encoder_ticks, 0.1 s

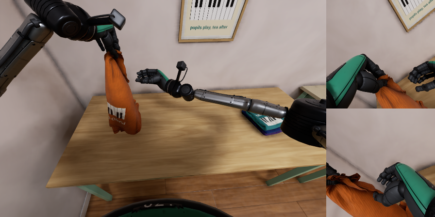R joints 67 38 -86 95 125 10 35, 556 66 427, 7 100 -5, 100 -7 0, 29, tips 15 25 125, 21 69 126, 4 69 125, -12 70 121, -28 71 110. L joints 66 44 -45 117 37 -83 47, 539 133 542, 41 -5 -91, -90 10 -42, 1, tips 16 -35 125, 22 -52 126, 5 -51 127, -13 -48 122, -27 -49 109. Torso joints 446. Base. Camera 82 -5 707, 70 -5 -71, -7 -100 0
2815,2483,1075,3127,3476,2160,2444,29,15,25,125,21,69,126,4,69,125,-12,70,121,-28,71,110,2804,2547,1540,3383,2472,1105,2584,1,16,-35,125,22,-52,126,5,-51,127,-13,-48,122,-27,-49,109,446,0,0,2048

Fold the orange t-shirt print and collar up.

2909,2462,948,3152,3575,2280,2427,29,15,25,125,21,69,126,4,69,126,-12,70,122,-28,71,110,2807,2547,1541,3383,2474,1103,2583,0,22,-82,97,18,-24,112,5,-36,118,-13,-47,121,-27,-50,109,444,0,0,2048
